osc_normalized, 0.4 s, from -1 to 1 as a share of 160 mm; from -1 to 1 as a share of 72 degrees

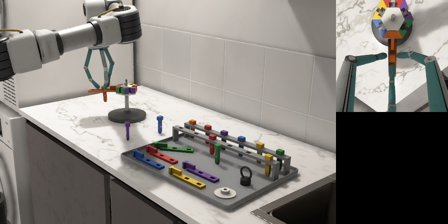R 522 82 126, 5 -7 -100, -96 -29 -3, 29, tips 0 -21 199, 18 10 200, -18 10 199. Base. Camera -357 -1445 588, 59 75 -31, 79 -62 0

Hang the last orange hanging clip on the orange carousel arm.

[0.077, -0.273, 0.188, 0.002, 0.007, 0.087, 0.64, 0.000, 0.000, 0.000, 0.000, 0.000, 0.000, 0.000, 0.000, 0.000, 0.000, 0.000, 0.000]
